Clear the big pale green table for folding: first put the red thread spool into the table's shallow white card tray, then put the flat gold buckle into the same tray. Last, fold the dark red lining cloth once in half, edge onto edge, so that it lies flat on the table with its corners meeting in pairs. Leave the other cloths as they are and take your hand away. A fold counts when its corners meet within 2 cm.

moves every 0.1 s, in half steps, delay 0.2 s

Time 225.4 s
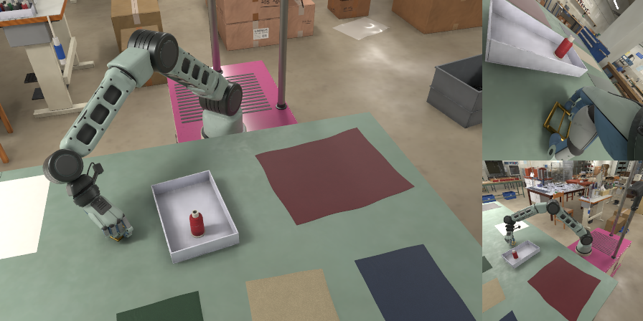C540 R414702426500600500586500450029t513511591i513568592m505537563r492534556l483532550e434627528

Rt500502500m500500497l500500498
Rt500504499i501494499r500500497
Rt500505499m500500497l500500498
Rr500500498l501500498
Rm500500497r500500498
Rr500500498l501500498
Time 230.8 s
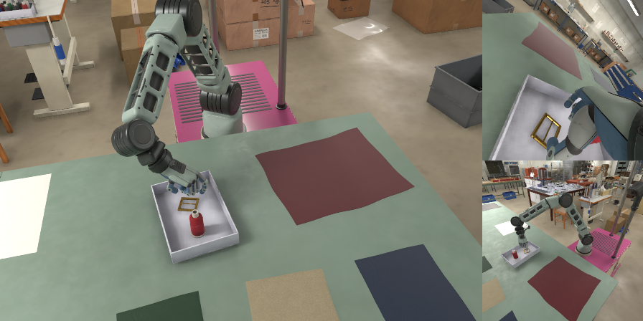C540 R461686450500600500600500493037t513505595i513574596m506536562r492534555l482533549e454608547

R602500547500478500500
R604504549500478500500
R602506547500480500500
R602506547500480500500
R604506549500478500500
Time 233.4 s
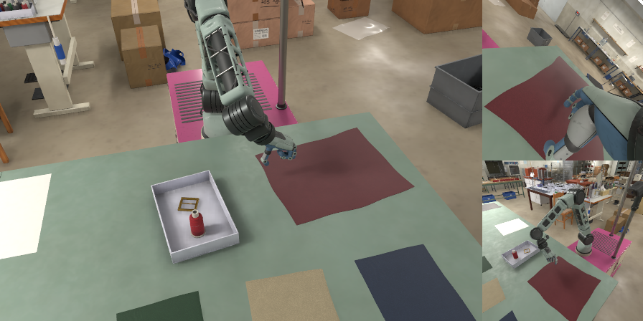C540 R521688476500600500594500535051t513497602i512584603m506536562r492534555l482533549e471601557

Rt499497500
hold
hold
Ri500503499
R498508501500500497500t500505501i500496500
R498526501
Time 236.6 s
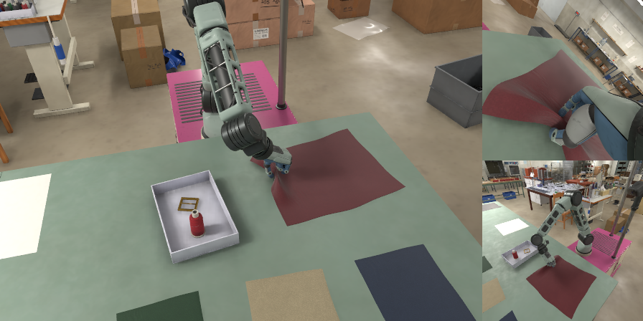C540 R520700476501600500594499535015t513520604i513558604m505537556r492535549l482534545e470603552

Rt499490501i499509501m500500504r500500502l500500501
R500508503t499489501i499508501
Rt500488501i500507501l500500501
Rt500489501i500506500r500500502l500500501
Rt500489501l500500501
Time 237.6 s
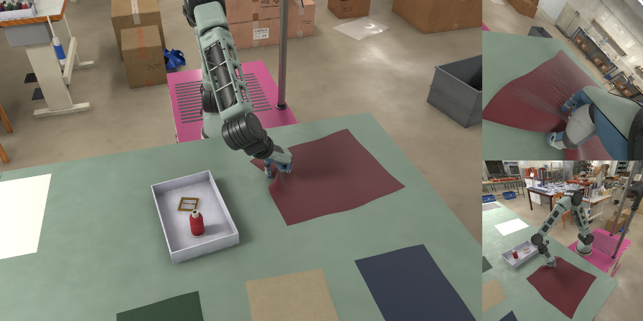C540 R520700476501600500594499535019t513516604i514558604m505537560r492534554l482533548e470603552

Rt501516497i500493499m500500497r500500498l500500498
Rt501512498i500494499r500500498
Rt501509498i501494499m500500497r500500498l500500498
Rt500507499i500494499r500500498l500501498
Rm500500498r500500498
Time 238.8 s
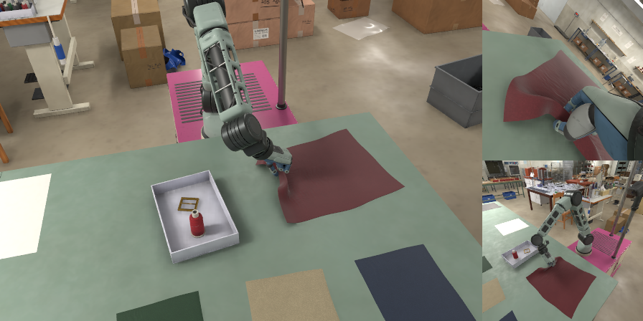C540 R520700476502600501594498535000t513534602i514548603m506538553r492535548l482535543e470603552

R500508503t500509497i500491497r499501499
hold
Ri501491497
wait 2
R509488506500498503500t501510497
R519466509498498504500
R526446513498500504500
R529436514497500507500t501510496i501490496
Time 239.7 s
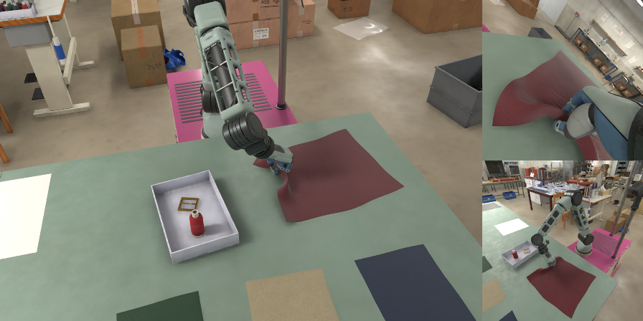C540 R522697477500600500593500536000t513534603i514547604m506538553r491536547l482535543e471603554

R532432514497500507500
R533434516497500507500
R543442519495500511500
R552456522493500515500
R561476527492500520500
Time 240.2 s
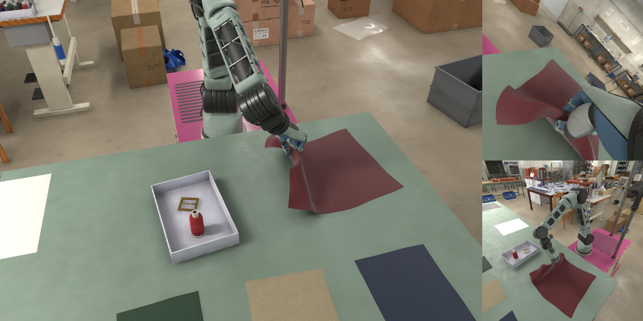C540 R531681480493600497593507536000t513534603i514547604m506538553r491536547l482535543e475599562

R567494528491500526500
R570508529489500530500
R567520528489500530500
R560530526489500530500
R555536525488500531500
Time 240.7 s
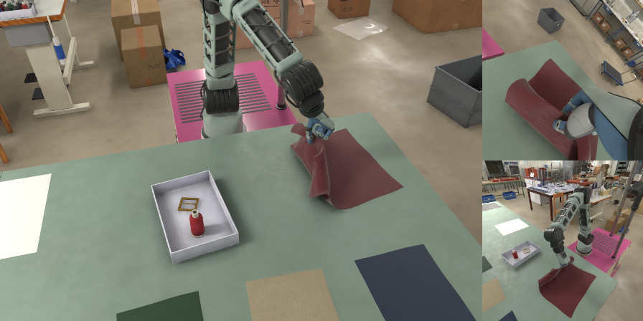C540 R549681488467594488588535533000t513534603i514547604m506538553r491536547l482535543e483599564

R553534523486498529500
R553530523488498528500
R559520524490500527500
R561512527491500526500
R555506525492500520500
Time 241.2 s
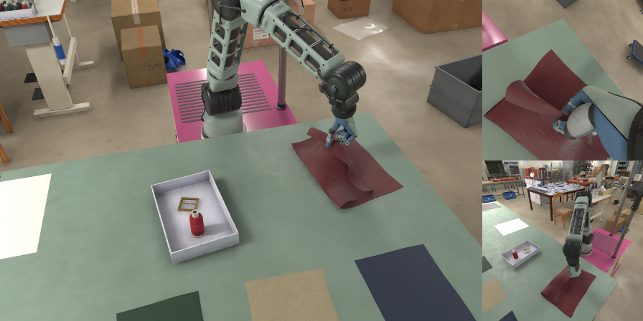C540 R562688493446581479576558529000t513534603i514547604m506538553r491536547l482535543e495603559

R541502520494500516500
R521500509497500510500
hold
hold
hold
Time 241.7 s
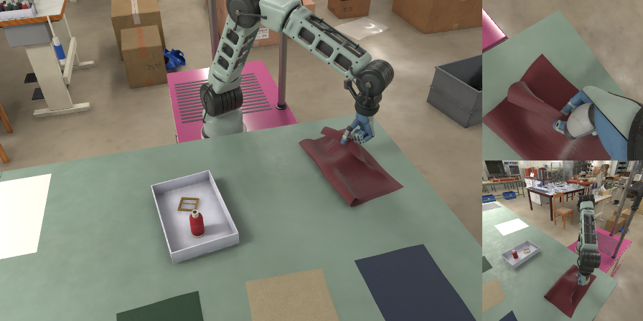C540 R571689496436573476568568526000t513534603i514547604m506538553r491536547l482535543e504606557

hold
R500496503
hold
R507500507498498501500
R520506515e520504503
R528510519498498504500
R530514518498496504500
R526516516498498504500
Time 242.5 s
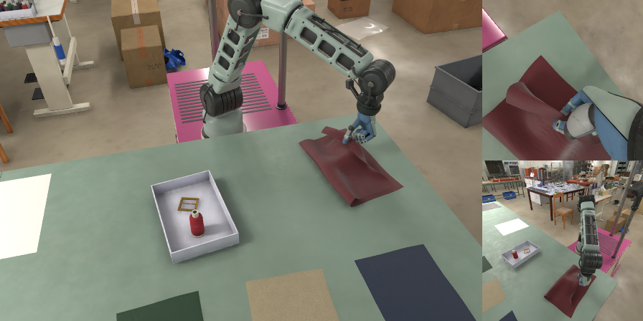C540 R574690498436572475567569526000t513534603i514547604m506538553r491536547l482535543e507607557

R518516512
R511512509500500500500
hold
hold
R498498501
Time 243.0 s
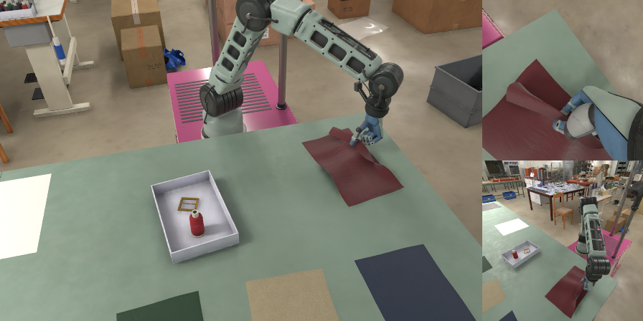C540 R579694501434571473565571527000t513534603i514547604m506538553r491536547l482535543e510608556

hold
Rt501508497i501492497m500500501r500500501
Rt500500499i500500499m500500502l501499503
Rt500490501i499508501m500500505r500499504l501497504
Rt500486502i499511502m500499505r500498504l500499504
Rt500487502i499511502
Rt500493501i500505501m500500502r500500502l500500501
Rm500500502r500500502l500500501
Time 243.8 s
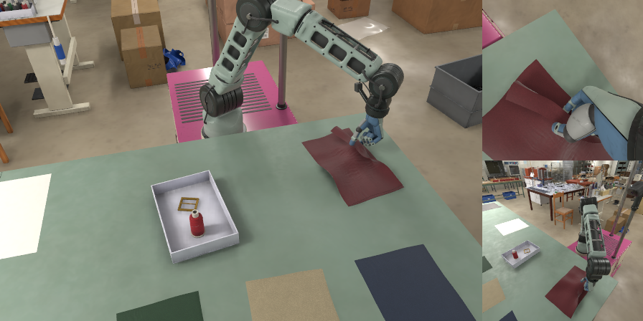C540 R579694501435571473565571527012t513522605i513557605m506537558r491534551l482533547e510608556

Rl500500501
Rm500500502r500500502l500500501
Rm500500502l501500501
Rr500500502
Rl501500501
Rm500500501
Rr500499501
hold
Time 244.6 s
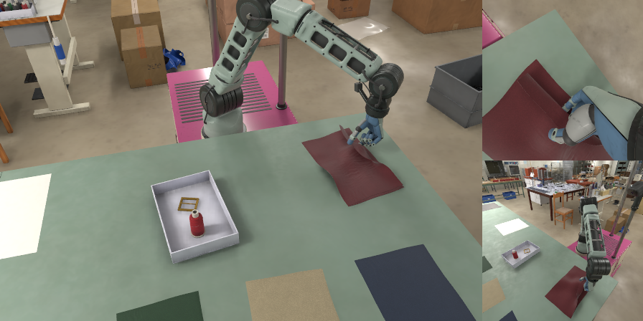C540 R579694501435571473565571527015t513520605i513559606m506537562r491533556l482533550e510608556

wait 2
R501494502503500490500t500493500i500507500
R501492502508500480500
R501490502512500469500
R500490500515500460500t500499500i500501500
R499488498517500456500t500493500i500507500
R495492493519500454500
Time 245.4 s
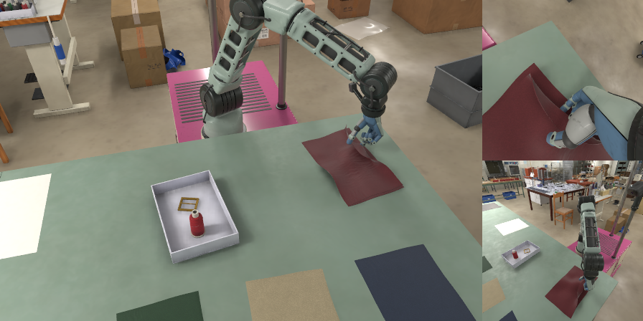C540 R581693501451585480579553532025t513513605i513565606m506537562r491533556l482533550e503606556

R493496490519500454500
R492498486519502454500
R493502483519502454500t500497500i500502500
R493506480517500456500
R494508482514500458500
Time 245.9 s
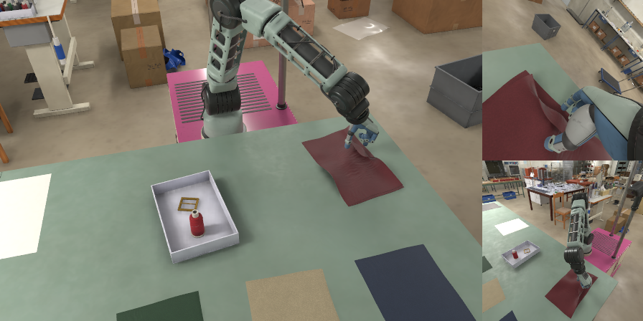C540 R581694498490599497592510538035t513507605i513572606m506537562r491533556l482533550e489605551

R501508487513502464500
R512506496510502476500
R523504505505500489500
R532500514
R533498516
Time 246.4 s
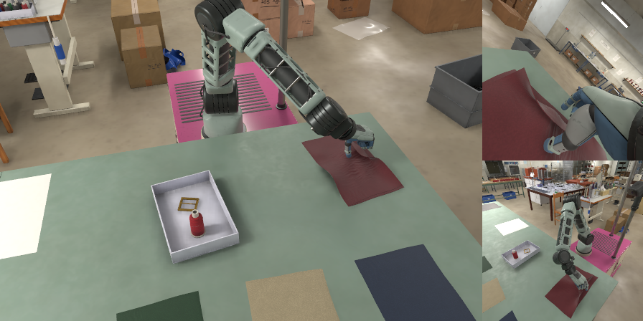C540 R584696496517598507591481537038t513505605i513573606m506537562r491533556l482533550e482609542

R537496518
R539494517
R542490517
R541482520
R532462517496500512500
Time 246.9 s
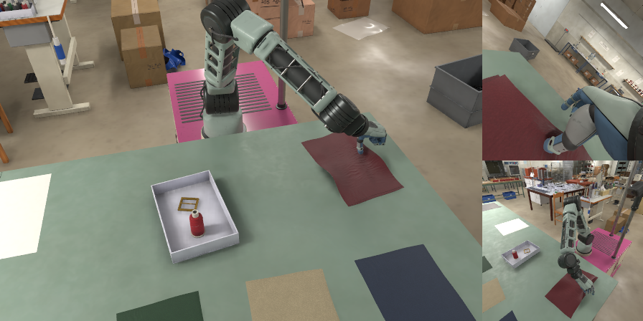C540 R594695500517598507591481537038t513505605i513573606m506537562r491533556l482533550e487610541

R520442510489500525500
R513424508484498536500
R509412506483498542500
R508410504483500542500
R505416504483500539500
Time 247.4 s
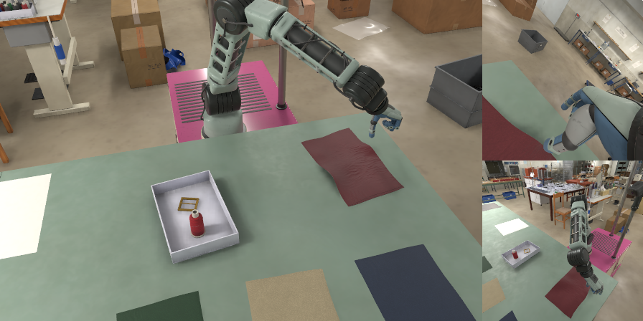C540 R598679502493600497592508538038t513505605i513573606m506537562r491533556l482533550e497606551

R503434505486500532500
R502458503491500521500
R501476502496500512500
hold
hold
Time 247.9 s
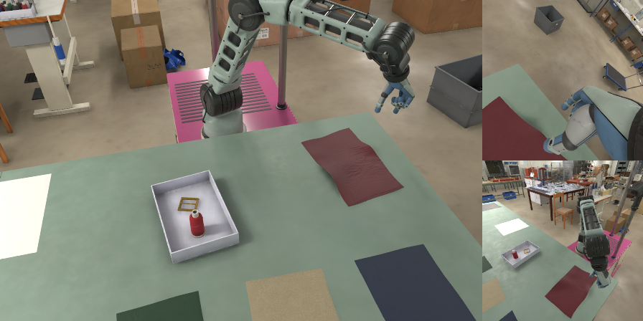C540 R599664502468594487587534536038t513505605i513573606m506537562r491533556l482533550e505607555

hold
hold
hold
hold
hold
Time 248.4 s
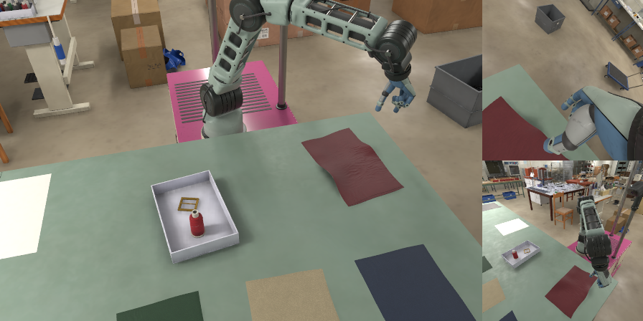C540 R599664502468594487587534536038t513505605i513573606m506537562r491533556l482533550e505607554

hold
hold
hold
hold
hold
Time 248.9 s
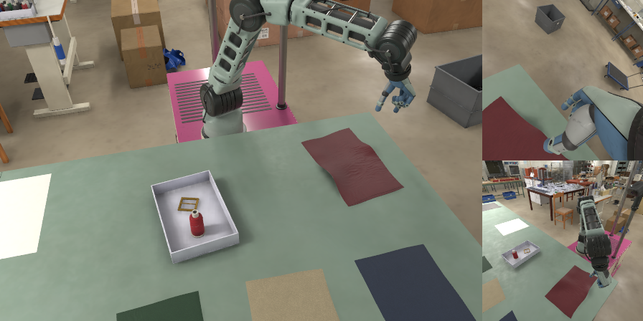C540 R599664502468594487587534536038t513505605i513573606m506537562r491533556l482533550e505607554

done
